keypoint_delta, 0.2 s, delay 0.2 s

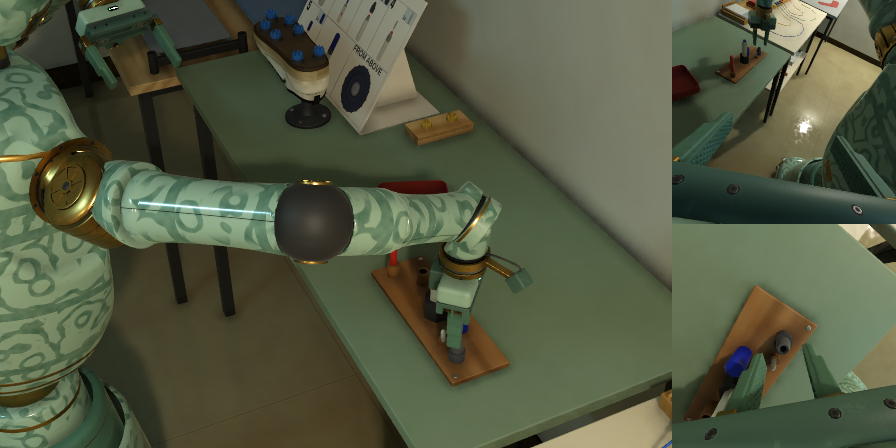R 154 953 961, 0 100 0, -35 0 -94, 42. L -332 702 1315, 53 55 -65, -75 -5 -66, 110. Camera 1027, -2 62 79, 100 3 0

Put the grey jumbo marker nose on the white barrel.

R501522499499499502500500502 L500500500
